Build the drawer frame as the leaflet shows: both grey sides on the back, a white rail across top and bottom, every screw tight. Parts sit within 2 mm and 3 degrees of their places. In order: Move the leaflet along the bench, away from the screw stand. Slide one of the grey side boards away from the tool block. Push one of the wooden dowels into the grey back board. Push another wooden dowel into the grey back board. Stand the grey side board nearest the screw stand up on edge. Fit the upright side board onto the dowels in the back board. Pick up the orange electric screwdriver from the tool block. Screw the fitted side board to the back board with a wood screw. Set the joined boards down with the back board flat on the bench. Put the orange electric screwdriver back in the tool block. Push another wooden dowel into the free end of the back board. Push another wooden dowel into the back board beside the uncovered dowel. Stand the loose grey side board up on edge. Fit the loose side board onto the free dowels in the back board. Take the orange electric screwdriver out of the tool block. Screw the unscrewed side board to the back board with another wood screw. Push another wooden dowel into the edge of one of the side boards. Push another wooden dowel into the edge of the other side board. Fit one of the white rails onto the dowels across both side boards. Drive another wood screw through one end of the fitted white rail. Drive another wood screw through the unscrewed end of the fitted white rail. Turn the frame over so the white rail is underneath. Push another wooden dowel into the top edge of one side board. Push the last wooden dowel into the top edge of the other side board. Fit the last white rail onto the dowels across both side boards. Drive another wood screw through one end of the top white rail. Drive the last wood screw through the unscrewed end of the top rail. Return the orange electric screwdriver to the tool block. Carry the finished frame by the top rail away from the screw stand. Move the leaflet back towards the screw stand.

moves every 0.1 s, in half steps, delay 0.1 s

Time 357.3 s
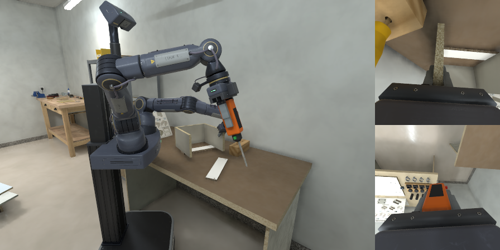C516 R538543392531593479554501584042e442502406 L562619584475577559408500461017e504550531

hold
hold
hold
hold
hold
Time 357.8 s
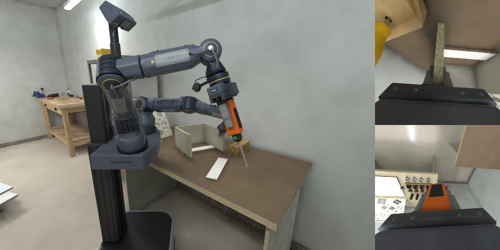C516 R538543392531593479554501584042e442503405 L562619584475577559408500461017e504550531

hold
hold
hold
L498498502500500500528
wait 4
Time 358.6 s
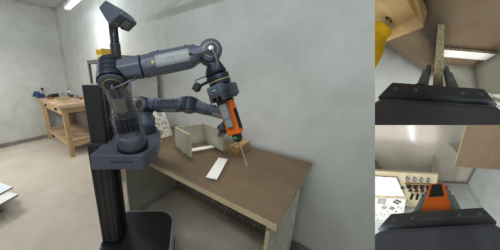C516 R538543392531593479554501584042e442503405 L562618584475577559408500461039e504550531

hold
L498496498
L504482483496504499500
L513460464495504497477
L512434461496504499500
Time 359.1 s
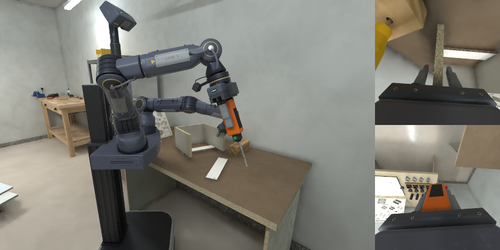C516 R538543392531593479554501584042e442502405 L562617583476577559407500462045e503549531

L504416471494504501500
L478410513488508503500
L449414558482514504500
L431426587478518505500e462396502
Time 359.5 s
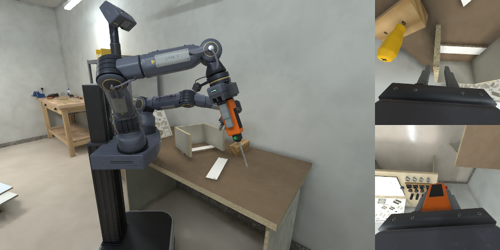C516 R538543392531593479554501584042e442502406 L563602578478580556406498466027e500538529

L424446594477518505500e465404520
L418462604477520505500e471408537
L418476604478520503500
L417490608480520502500
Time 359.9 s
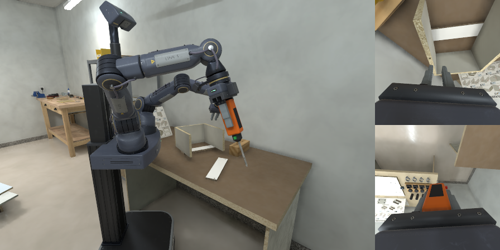C516 R538543392531593479554501584042e442502405 L548589597482588544402490480022e493516533

L417504606480520502500
L415518608480520502500
L417528606480522500500
L420542603480522500500
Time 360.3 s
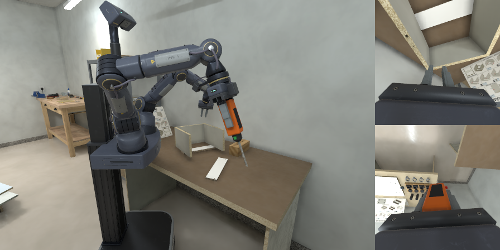C516 R538543392531593479554501584042e442502405 L530590619487594532401488496022e488501549

L425552596479522498500
L428566591481522498500
L432576584481522496500
L437592577481522496500e503530626
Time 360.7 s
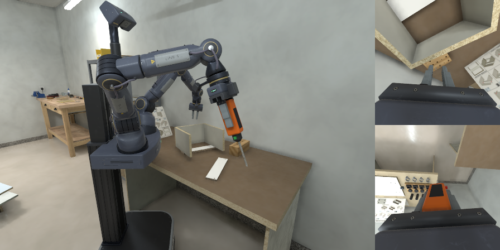C516 R538543392531593479554501584042e442503405 L514601639492598520402489514022e486496574

L442600572481522496500e504546624
L450608562483522496500
L458604552484520493500
L469584535487516495500
